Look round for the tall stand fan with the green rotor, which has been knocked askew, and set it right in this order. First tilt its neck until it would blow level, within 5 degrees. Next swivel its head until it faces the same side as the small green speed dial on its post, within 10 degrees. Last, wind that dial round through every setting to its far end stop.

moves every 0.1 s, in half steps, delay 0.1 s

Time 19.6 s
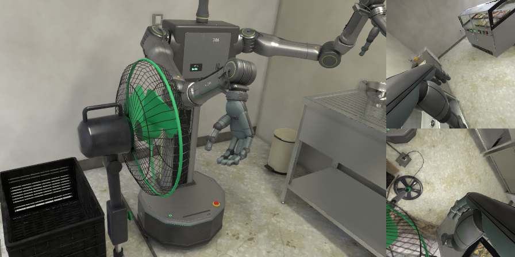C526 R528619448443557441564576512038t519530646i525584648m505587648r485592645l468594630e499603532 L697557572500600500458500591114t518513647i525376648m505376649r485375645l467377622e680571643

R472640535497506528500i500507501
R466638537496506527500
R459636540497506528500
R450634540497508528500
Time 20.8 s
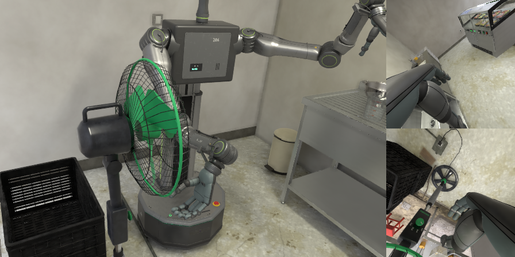C526 R498678466417519448520598505052t518521648i525591649m505591649r485592645l468594630e493645557 L697557572500600500458500591114t518513647i525376648m505376649r485375645l467377622e680571643

hold
hold
hold
hold
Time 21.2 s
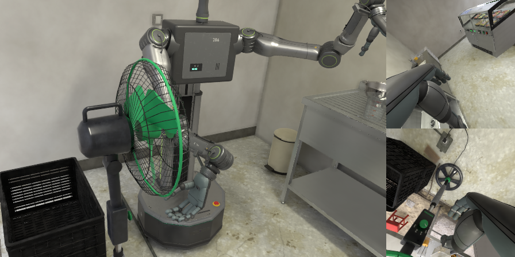C526 R496679466417517448518598504052t518521648i525591649m505591649r485592645l468594630e493646558 L697557572500600500458500591114t518513647i525376648m505376649r485375645l467377622e680571643

hold
R496498501
R494498500
hold
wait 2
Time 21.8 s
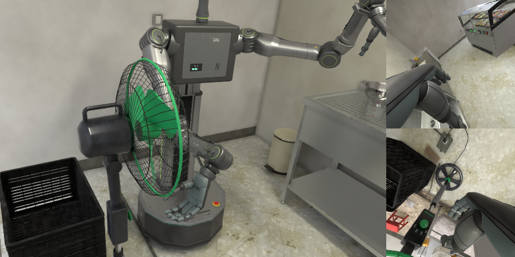C526 R496679466417517448518598504052t518521648i525591649m505591649r485592645l468594630e492646558 L697557572500600500458500591114t518513647i525376648m505376649r485375645l467377622e680571643

hold
R458524508502502512500
R420548513501504523500
R391562514502504531500
R389554509502504531500
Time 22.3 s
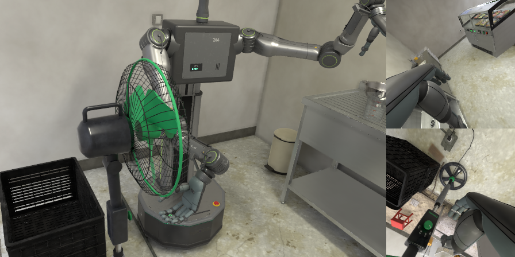C526 R486685467414510449508600505052t518521648i525591649m505591649r485592645l468594630e488649560 L697557572500600500458500591114t518513647i525376648m505376649r485375645l467377622e680571643

R408536504502502525500
R435522501501502516500
R462510500
hold
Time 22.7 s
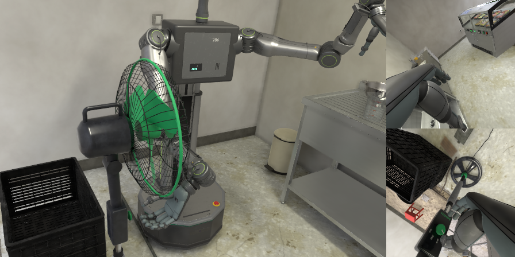C526 R474689467413500450497600506052t518521648i525591649m505591649r485592645l468594630e483652561 L697557572500600500458500591114t518513647i525376648m505376649r485375645l467377622e680571643

hold
hold
hold
R490498497t500504500i500497500m500497500r500496500l500497500
R483496493i500495500m500496500r500495500l500495500
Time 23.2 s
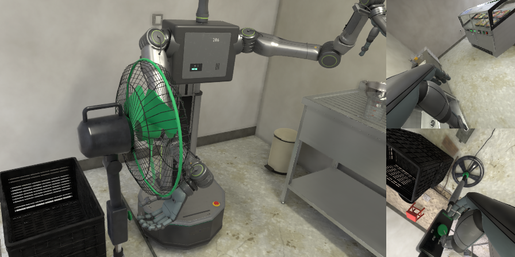C526 R473690467413500450496600506052t518521648i525591649m505591649r485591645l468594630e483652560 L697557572500600500458500591114t518513647i525376648m505376649r485375645l467377622e680571643

R470496487i500496500m500496500
R462496481t500507499i500497500m500499500
R457496481t500499500i500499500
R459496480t500503500i500498500m500499500
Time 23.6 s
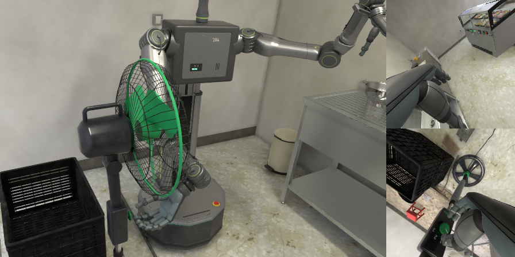C526 R469689465413500450496600506042t518527647i525586649m505587649r485587645l468589630e480651559 L697557572500600500458500591114t518513647i525376648m505376649r485375645l467377622e680571643

R468496486t500498501i500501500
R475498489i500501500
hold
hold
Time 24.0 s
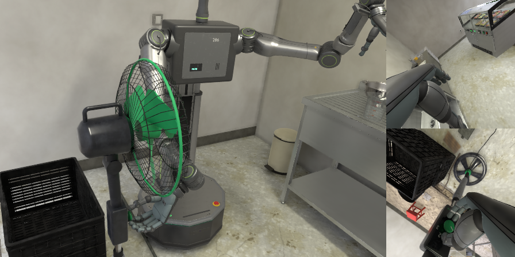C526 R464689462413500451496600506043t518526648i525586649m505586649r485587645l468589630e477650557 L697557572500600500458500591114t518513647i525376648m505376649r485375645l467377622e680571643

hold
Rt500502500i500499500m500499500r500498500l500499500
Rt500506500i500495500m500496500r500495500l500495500
hold
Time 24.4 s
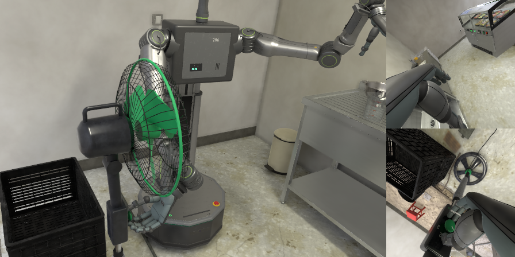C526 R464689462413500450497600506040t518527648i525585649m505585649r485585645l468588630e477650557 L697557572500600500458500591114t518513647i525376648m505376649r485375645l467377622e680571643

Rt500505500i500495500m500496500r500495500l500495500
Rt500505500i500495500m500496500r500495500l500495500
Rt500504500i500495500m500496500r500495500l500495500
R498498501t500500499i500495500m500496501r500495500l500495500
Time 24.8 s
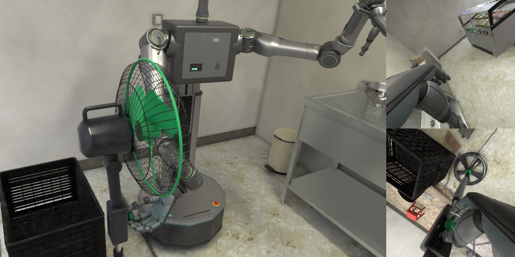C526 R464689462413500450497600506029t518533648i525579649m505580649r485578645l468581630e477650557 L697557572500600500458500591114t518513647i525376648m505376649r485375645l467377622e680571643

Rt500502499i500499500m500501500r500496500l500496500
Rt501517496i500493498m500497499
Rt503532489i499486495m500494497
R499498503497500499500t504541483i499479492m500490496
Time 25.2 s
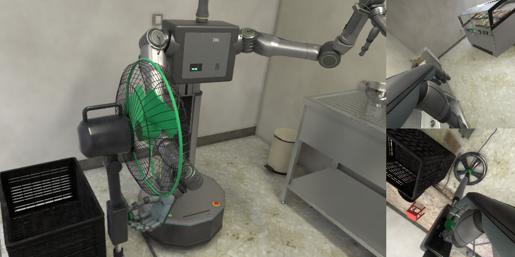C526 R463689462413500450496600506026t518535648i525578649m505579649r485574645l468577630e477650557 L697557572500600500458500591114t518513647i525376648m505376649r485375645l467377622e680571643

R499500503492500494500t504538484m501489496
R499502503479500488500i499478492m501488496r500499500l500499500
R501502502462500477500
R501504502445500468500
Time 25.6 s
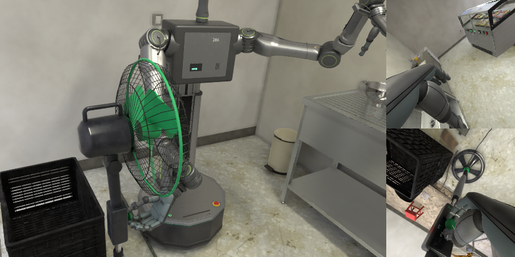C526 R463689462413500451502600496024t517537647i525577649m505579649r485574645l468577630e475653559 L697557572500600500458500591114t518513647i525376648m505376649r485375645l467377622e680572643

R501504502432500462500
R501502502424500457500
R502502499421500455500
R502502499420498453500
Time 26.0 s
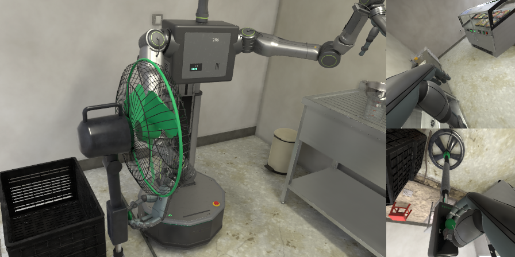C526 R463689462413500452523588458024t518537647i525577649m505579649r485573645l468576630e467662570 L697557572500600500458500591114t518513647i525376648m505376649r485375645l467377622e680572643

R502500499419498454500
R502500499419498454500
R504498499422498457500
R504498499427498460500
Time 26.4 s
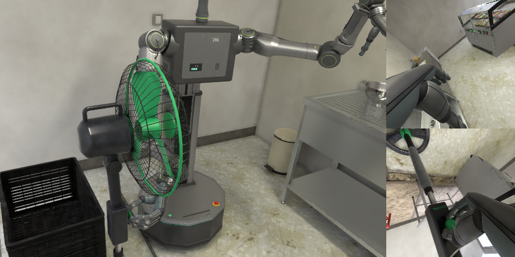C526 R463690462412500452541553425023t519537647i525577649m505579649r485573645l468576630e462668581 L696557572500600500458500591114t518513647i525376648m505376649r485375645l467377622e680572643

R504496499432496462500
R504496499435496465500
R503496497440498466500
R503494497440498468500
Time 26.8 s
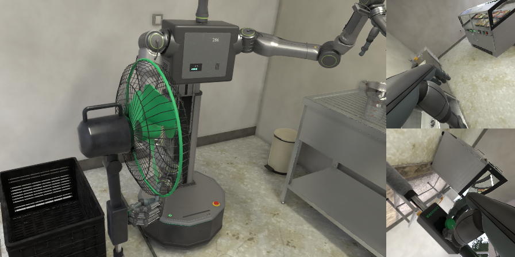C526 R463690462413500452548513413023t519537647i525577649m505579649r485573645l468576630e461670586 L696557572500600500458500591114t518513647i525376648m505376649r485375645l467377622e680572643

R503492497440498468500
R503492497441498470500
R504492499440498468500
R504490499438498468500
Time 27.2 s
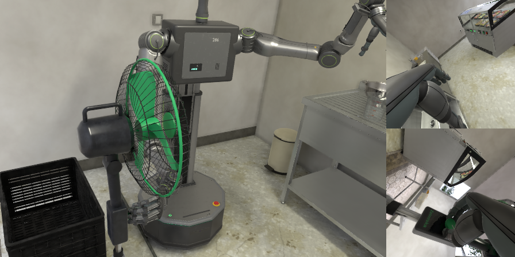C526 R463690461413501451547476415023t520537647i525577649m505578649r485573645l468576630e463670585 L696557572500600500458500591114t518513647i525376648m505376649r485375645l467377622e680572643

R504490499441500470500
R504490499448500471500t501533487i499480494m500490497
R502490499459500478500t500516496i499491498m500496499
R502486499467498484500t502500500i500501500m500499500
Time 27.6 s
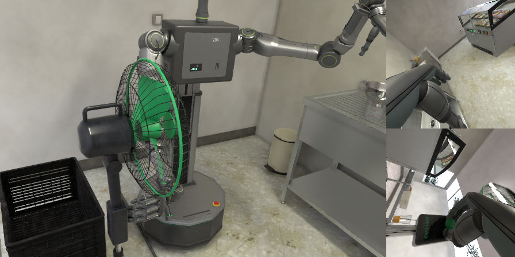C526 R464691461413501451541445427024t516536647i526577649m505579649r485573645l468576630e468667579 L696557571500600500458500591114t518513647i525376648m505376649r485375645l467377622e680572643

R503486501478500491500t504500500m500500499r500501500l500501500
Rt504501499i499502499m500501499
Rt502503499i499502500r500502500l500502500
Rt501503499i500502500m500503500r500503500l500503500
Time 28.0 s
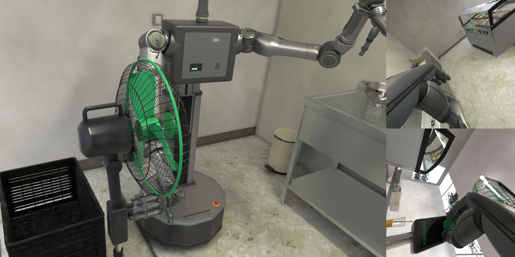C526 R464689461413500451539437433031t519531648i525579649m505580648r485574645l468577630e470665577 L697557572500600500458500591114t518513647i525376648m505376649r485375645l467377622e680571643

R498498501500500500500t501499499i500506500m500506500r500507500l500507500
Rt500493499i500509500m500509500r500512500l500512500
Rt500489499i500511500m500511500r500512500l500513500
Rt499486500i500511501m500511501r500513500l500512500
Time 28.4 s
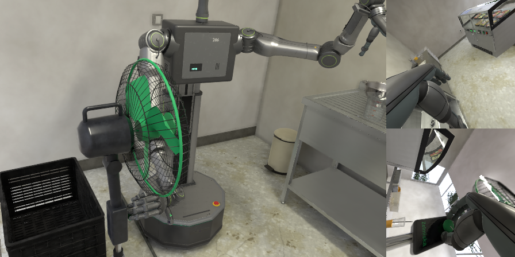C526 R464689461413499451539437433046t519525647i525588649m505589648r485586645l468589630e470665577 L697557572500600500458500591114t518513647i525376648m505376649r485375645l467377622e680572643

Rt499488501i500511501m500511501r500513500l500509500
Rt499493500i500507500m500507500r500509500l500507500
Ri500503500m500503500l500505500
Rt499500500m500499500
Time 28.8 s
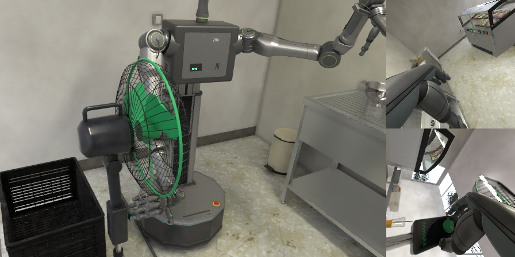C526 R464689461413499451539437433068t518513648i525598649m505599649r485598645l467600630e470665577 L697557572500600500458500591114t518513647i525376648m505376649r485375645l467377622e680572643

Rt500500501
R503498503
R511498509
R527498518
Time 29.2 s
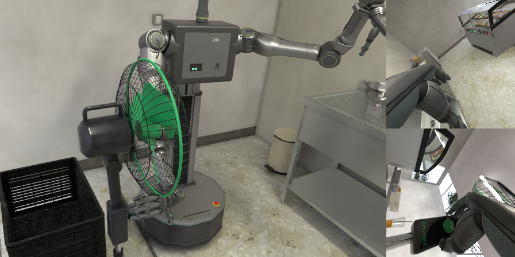C526 R465689461413500451539437433067t518513648i525598650m505598649r485598645l467601630e470665577 L697557572500600500458500591114t518513647i525376648m505376649r485375645l467377622e680572643

R543498527
R562498538
R575498546
R574498544
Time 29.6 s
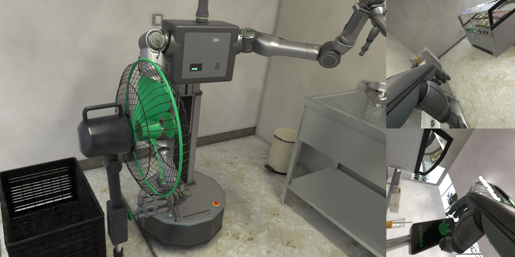C526 R474689466413500451539437433067t518513648i525598650m505598649r485598645l467601630e475667581 L697557572500600500458500591114t518513647i525376648m505376649r485375645l467377622e680572643

R559498537
R538498525
hold
hold
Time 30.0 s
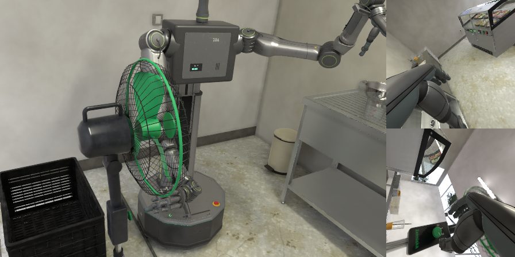C526 R482689471413500451539437433067t518513648i525598650m505598649r485598645l467601630e480668584 L697557572500600500458500591114t518513647i525376648m505376649r485375645l467377622e680572643

hold
hold
hold
hold
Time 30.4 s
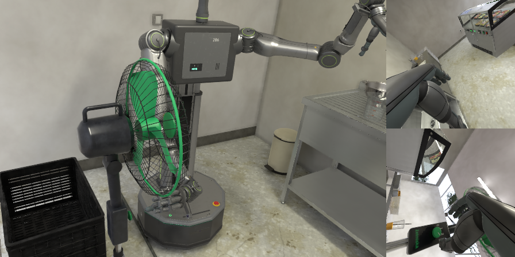C526 R483689471413499451539437433067t518513648i525598650m505598649r485598645l467601630e480668584 L697557572500600500458500591114t518513647i525376648m505376649r485375645l467377622e680572643

hold
R499498503
hold
hold
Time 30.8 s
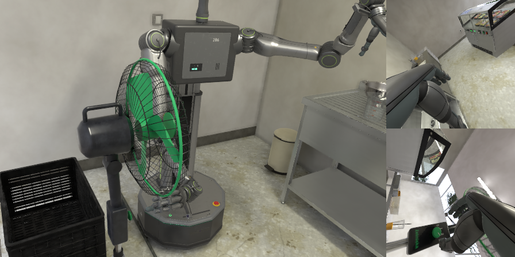C526 R483689471413499451539437433067t518513648i525598650m505598649r485598645l467601630e480668584 L697557572500600500458500591114t518513647i525376648m505376649r485375645l467377622e680572643

R498498501
hold
hold
hold
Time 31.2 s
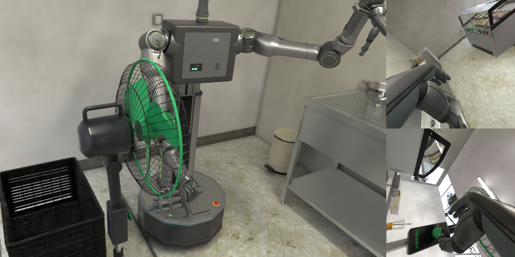C526 R483689471413499451539437433067t518513648i525598650m505598649r485598645l467601630e480667584 L697557572500600500458500591114t518513647i525376648m505376649r485375645l467377622e680572643

hold
hold
hold
hold
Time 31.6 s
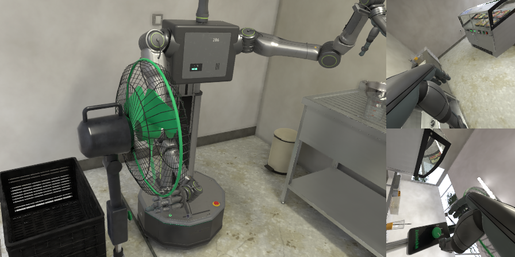C526 R483689471413499451539437433067t518513648i525598650m505598649r485598645l467601630e480667584 L697557572500600500458500591114t518513647i525376648m505376649r485375645l467377622e680572643

hold
hold
hold
hold
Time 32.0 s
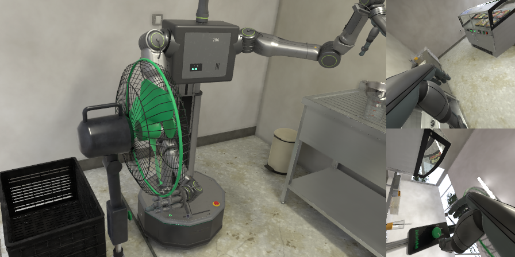C526 R483689471413499451539437433067t518513648i525598650m505598649r485598645l467601630e480667584 L697557572500600500458500591114t518513647i525376648m505376649r485375645l467377622e680572643

hold
hold
hold
hold
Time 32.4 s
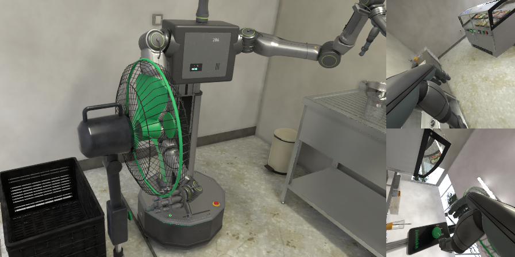C526 R483689471413499451539437433067t518513648i525598650m505598649r485598645l467601630e480667584 L697557572500600500458500591114t518513647i525376648m505376649r485375645l467377622e680572643

hold
hold
hold
hold
